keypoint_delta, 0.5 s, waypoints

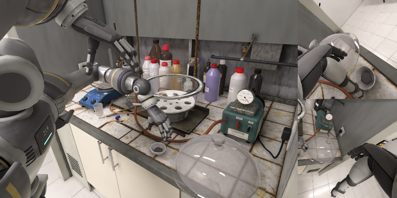R -91 118 394, 0 100 0, 100 0 10, 81, tips 13 -10 103, 18 89 104, 3 90 105, -11 90 102, -24 88 86. L 5 470 615, 0 100 -1, -64 0 77, 81, tips 13 10 103, 18 -89 104, 3 -89 105, -11 -90 102, -24 -88 86. Camera 574, -3 45 89, 100 6 0

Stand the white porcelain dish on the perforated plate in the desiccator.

R501501500499499500499499500 L496582501501499503498501501
